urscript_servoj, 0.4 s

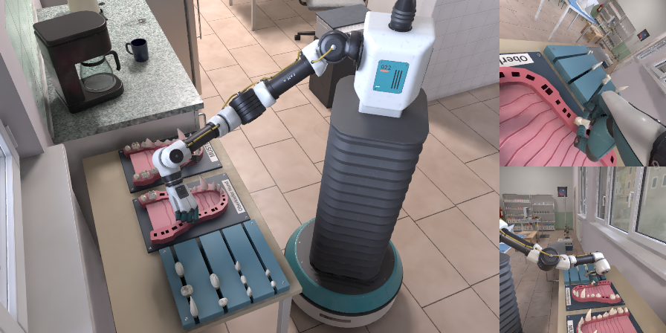R joints 28 49 46 82 -77 -94, 441 -563 9, 15 -5 -99, 60 80 5, 3, tips 18 33 107, 19 58 108, 7 44 65, -10 42 58, -22 41 53. Torso joints 400. Base. Camera 1284 -139 1145, -70 -18 -69, -24 97 0
servoj([0.4934, 0.8492, 0.8068, 1.4293, -1.3353, -1.6364])
rq_move(246)
set_thumb([0.018, 0.033, 0.107])
set_index([0.019, 0.058, 0.108])
set_middle([0.007, 0.044, 0.065])
set_ring([-0.010, 0.042, 0.058])
set_little([-0.022, 0.041, 0.053])
set_torso([0.400])
set_base([0.000, 0.000, 0.0000])

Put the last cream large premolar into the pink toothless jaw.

servoj([0.5113, 0.8360, 0.7712, 1.4155, -1.3318, -1.6607])
rq_move(255)
set_thumb([0.018, 0.036, 0.105])
set_index([0.019, 0.055, 0.107])
set_ring([-0.011, 0.042, 0.058])
set_little([-0.021, 0.041, 0.053])
set_base([0.000, 0.000, 0.0003])
